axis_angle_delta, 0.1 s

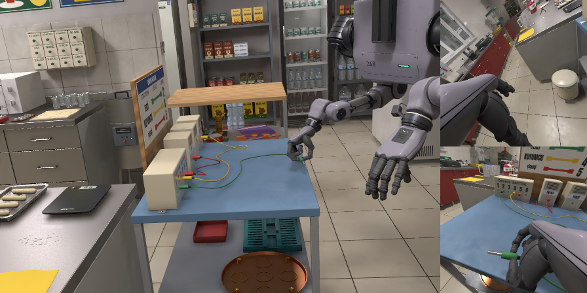R 224 -258 47, 23 41 -88, 81 -58 -6, 3, tips 15 33 108, 22 56 109, 5 45 64, -12 42 57, -28 39 52. L 412 290 186, 0 0 -100, -100 0 0, 96, tips 15 12 123, 26 -105 124, 5 -106 125, -16 -106 122, -40 -102 103. Base. Camera 1168 897 596, -45 -84 -30, -87 49 -9

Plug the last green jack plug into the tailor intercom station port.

right position: 0.5 -1.1 0.4; rotation: 0.00 0.00 -1.00 0.5; gripper: 0.0; thumb: 0.2 0.7 -0.3; index: 0.0 -0.7 -0.4; middle: 0.0 0.0 0.0; ring: 0.0 0.0 0.1; little: 0.0 0.0 0.0
left position: 0.0 0.0 0.0
base: 0.0 0.0 0.0
